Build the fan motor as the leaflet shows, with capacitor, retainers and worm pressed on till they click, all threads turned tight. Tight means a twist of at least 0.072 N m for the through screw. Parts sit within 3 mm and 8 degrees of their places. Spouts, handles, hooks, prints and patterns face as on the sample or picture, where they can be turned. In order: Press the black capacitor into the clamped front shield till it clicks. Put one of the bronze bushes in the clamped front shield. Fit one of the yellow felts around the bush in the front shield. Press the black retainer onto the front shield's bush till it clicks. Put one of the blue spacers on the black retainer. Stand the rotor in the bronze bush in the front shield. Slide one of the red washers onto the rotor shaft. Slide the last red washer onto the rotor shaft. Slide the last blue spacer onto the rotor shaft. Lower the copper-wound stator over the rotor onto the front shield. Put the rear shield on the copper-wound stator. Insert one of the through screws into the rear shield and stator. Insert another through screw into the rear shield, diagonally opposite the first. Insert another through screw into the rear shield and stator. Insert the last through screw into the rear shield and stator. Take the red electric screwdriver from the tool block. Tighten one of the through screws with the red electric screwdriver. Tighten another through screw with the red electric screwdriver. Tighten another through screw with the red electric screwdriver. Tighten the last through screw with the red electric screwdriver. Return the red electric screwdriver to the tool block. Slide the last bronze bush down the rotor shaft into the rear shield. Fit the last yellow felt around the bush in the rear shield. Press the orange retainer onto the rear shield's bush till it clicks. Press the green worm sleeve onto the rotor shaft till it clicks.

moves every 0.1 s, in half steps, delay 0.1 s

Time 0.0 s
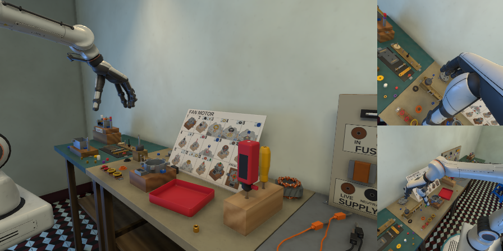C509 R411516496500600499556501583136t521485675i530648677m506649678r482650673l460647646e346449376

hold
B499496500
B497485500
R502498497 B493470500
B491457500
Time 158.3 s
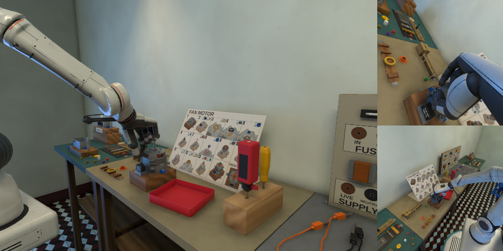C509 R451560455517597520511478597002t524550655i526585657m509562603r486557592l469556583e361447379

Rr500500502
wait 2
R498480499
R498462499
R500452500
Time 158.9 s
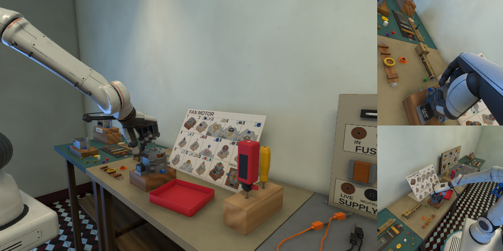C509 R451557455517597520511478597002t524549655i526585657m509561605r486558594l470556585e360447379

R500458500
R501472498
hold
hold
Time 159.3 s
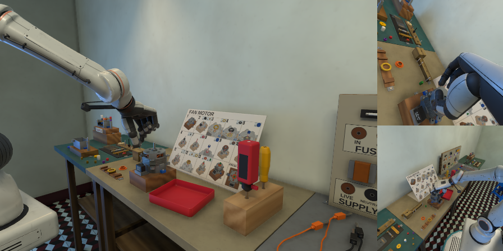C509 R451550455517597520511478597002t524550655i526585657m509561605r486558594l470556585e355448377

hold
R498510529500500504500
R494520560498498511500
R491530584495498516500
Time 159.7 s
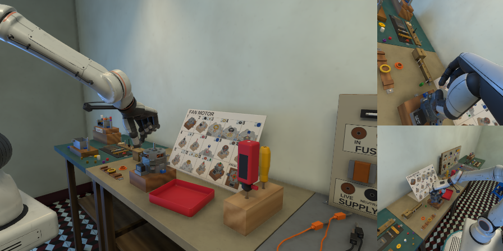C509 R450551459514597519512479597002t524549655i526585657m509561605r486558594l470556585e357447378

R491532595496500518500
R491534600497500520500
R489536601497498520500
R488536600497498520500
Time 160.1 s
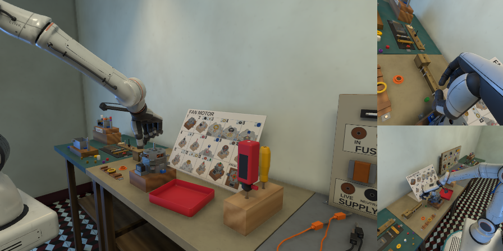C509 R448559479499599515513486598002t524550655i526585657m509561605r486558594l470556585e373448386

R490534597499500521500
R491536588500500519500
R490540574501500514500
R493540545501500510500
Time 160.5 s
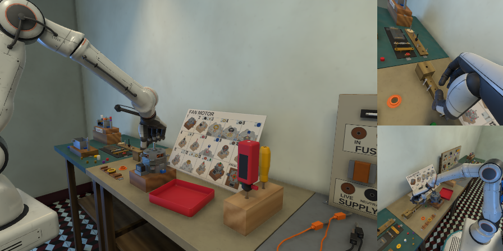C509 R445567499484598511514491599002t524550655i526585657m509561605r486558594l470556585e388453400

R497538524503500507500
R499522509503502502500
R500508500
hold
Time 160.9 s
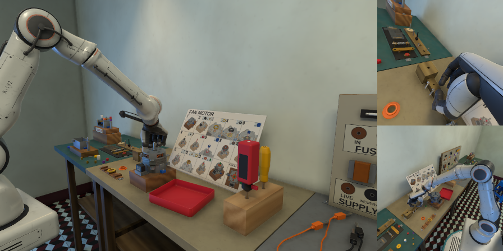C509 R445574504480597511515492599002t524550655i526585657m509561605r486558594l470556585e394457407

hold
R489506503
R481516505
R485520502
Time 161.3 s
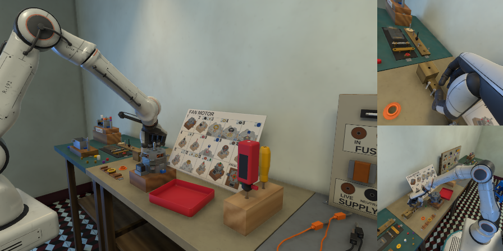C509 R443575505480597512515491598002t524550655i526585657m509561605r486558594l470556585e394457407

R493518500
R498510499
hold
hold
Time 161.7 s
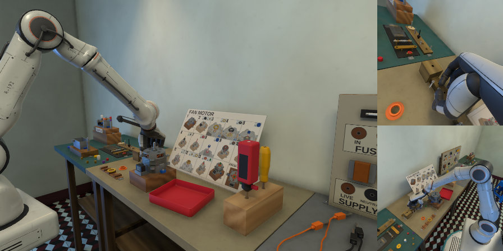C509 R442579505480597512515491598002t524550655i526585657m509561605r486558594l470556585e395457409

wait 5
Rt500505500i500494500
hold
Ri500494499
Rt500503500i501494499
